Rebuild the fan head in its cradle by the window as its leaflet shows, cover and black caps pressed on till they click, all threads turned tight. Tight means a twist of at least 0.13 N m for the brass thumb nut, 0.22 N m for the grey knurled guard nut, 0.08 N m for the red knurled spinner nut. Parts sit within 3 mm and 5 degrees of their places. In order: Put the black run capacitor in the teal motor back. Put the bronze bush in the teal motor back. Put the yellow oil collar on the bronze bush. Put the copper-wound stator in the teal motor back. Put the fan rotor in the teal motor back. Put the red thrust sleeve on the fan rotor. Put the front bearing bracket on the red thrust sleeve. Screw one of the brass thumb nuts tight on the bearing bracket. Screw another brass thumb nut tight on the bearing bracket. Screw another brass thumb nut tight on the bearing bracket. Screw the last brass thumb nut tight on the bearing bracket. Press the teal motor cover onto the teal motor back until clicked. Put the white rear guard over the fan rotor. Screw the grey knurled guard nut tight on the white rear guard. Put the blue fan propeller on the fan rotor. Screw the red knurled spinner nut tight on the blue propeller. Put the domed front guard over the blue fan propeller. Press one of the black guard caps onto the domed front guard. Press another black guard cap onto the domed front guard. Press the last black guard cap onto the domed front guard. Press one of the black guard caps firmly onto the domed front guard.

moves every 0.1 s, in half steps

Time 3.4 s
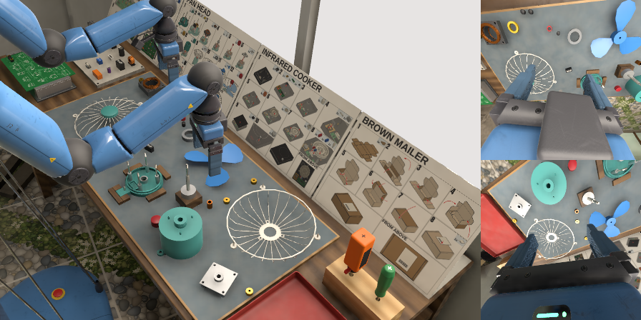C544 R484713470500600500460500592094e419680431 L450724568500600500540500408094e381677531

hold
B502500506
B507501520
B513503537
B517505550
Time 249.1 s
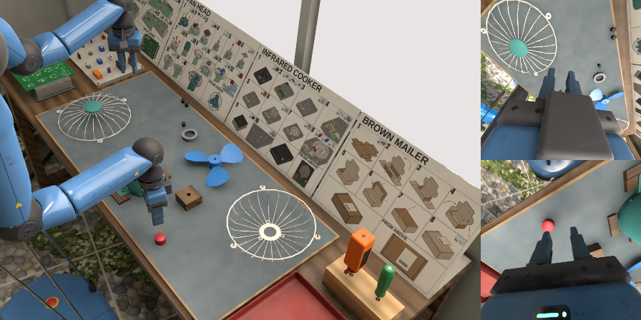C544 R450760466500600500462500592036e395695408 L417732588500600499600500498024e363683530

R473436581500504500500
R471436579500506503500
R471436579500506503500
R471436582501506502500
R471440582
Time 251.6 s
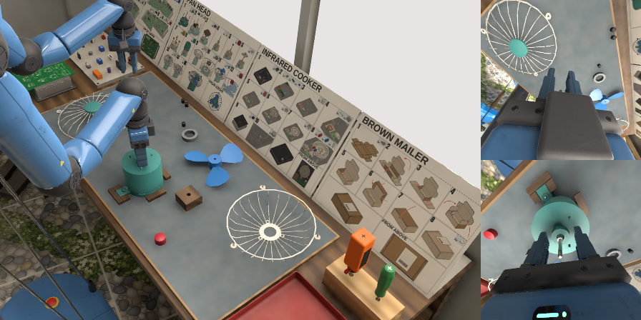C544 R435753510500600500471500596049e408692435 L417732588500600499600500498024e363683530

hold
R500498500500500500460
R500500500500500500460
R500500500500500500460
hold
R499498498500500500460
R499498498500500500469
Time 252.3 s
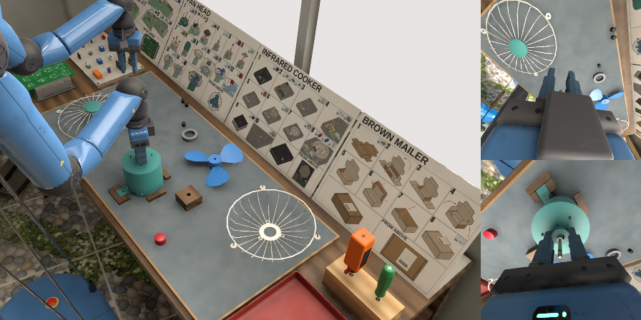C544 R435753510500600500471500596030e408693435 L417732588500600499600500498024e363683530

hold
hold
R500500500
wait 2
R500496500
R500494500
R500492500
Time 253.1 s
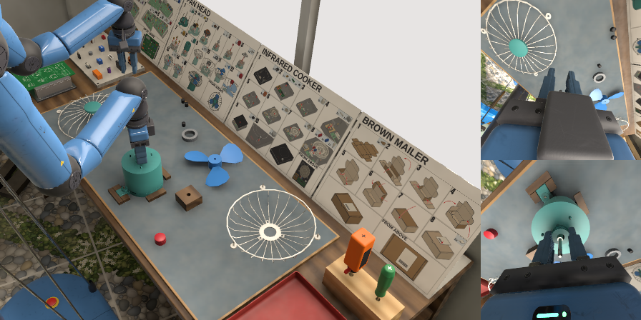C544 R435752510500600500471500596030e408692435 L417732588500600499600500498024e363683530

R500492500
R499498498
R499504498
R500508500
R500510500
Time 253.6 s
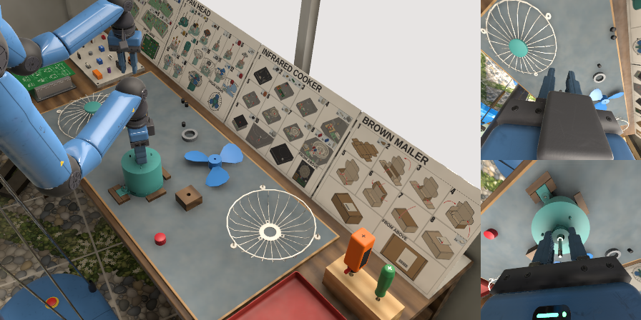C544 R435753510500600500471500596030e408692435 L417732588500600499600500498024e363683530

R500510500
R500512500
R500516500
R500522500
R500526500
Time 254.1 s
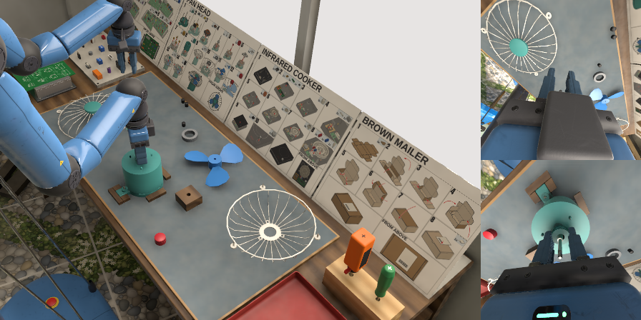C544 R435753510500600500471500596030e408692435 L416732587500600499600500498024e363683530

R500528500
R500532500
R503502503
R500502503
hold
